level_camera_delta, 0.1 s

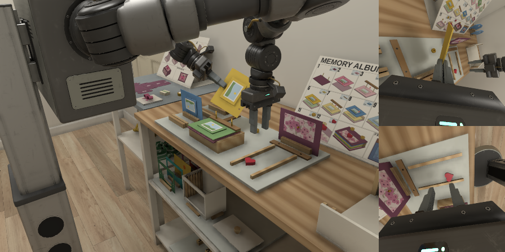R 188 379 805, 0 100 0, -84 0 -54, 36. L 107 327 1084, 71 58 -40, 0 -57 -83, 1. Base. Camera 512, -2 41 91, 100 5 0

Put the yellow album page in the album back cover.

R500500500 L487503464478473487499 B500500500
